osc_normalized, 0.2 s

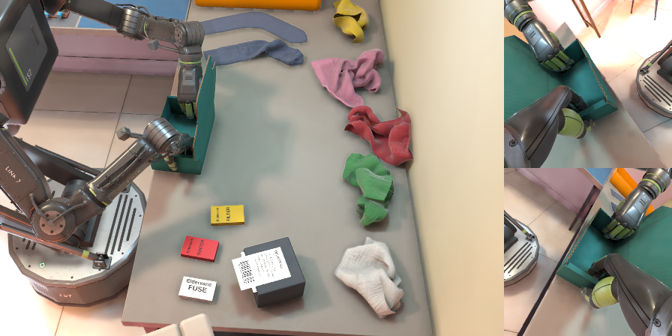R 447 -125 790, -1 -14 -99, 11 99 -14, 4, tips 15 39 122, 22 58 123, 4 59 123, -13 59 121, -28 61 110. L 454 87 791, 0 15 -99, -3 99 15, 6, tips 14 -39 123, 17 -58 125, 5 -64 123, -13 -61 120, -27 -61 109. Base. Camera 699 -933 1853, -3 61 -79, 100 6 0

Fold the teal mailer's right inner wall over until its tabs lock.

[0.190, -0.085, -0.001, 0.003, 0.004, 0.048, 1.00, 0.000, 0.000, 0.000, 0.000, 0.000, 0.000, 0.000, 0.000, 0.000, 0.000, 0.000, 0.000, 0.000, 0.000, 0.000, 0.148, -0.084, -0.001, 0.001, 0.003, 0.059, 1.00, 0.000, 0.000, 0.000, -0.004, 0.002, -0.006, 0.000, 0.000, 0.000, -0.008, -0.003, 0.003, -0.007, -0.001, 0.001, 0.000, 0.000, 0.000]
